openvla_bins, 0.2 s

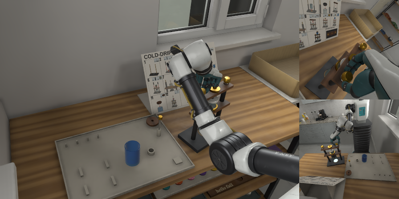R 199 -32 980, -4 80 59, 67 -42 61, 21, tips 14 29 124, 23 65 125, 6 64 125, -11 43 56, -22 42 51. Base. Camera 825, 4 -80 -60

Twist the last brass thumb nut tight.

128 128 128 128 129 129 17 127 122 130 128 130 128 128 131 129 128 128 128 128 128 128 128 128 128
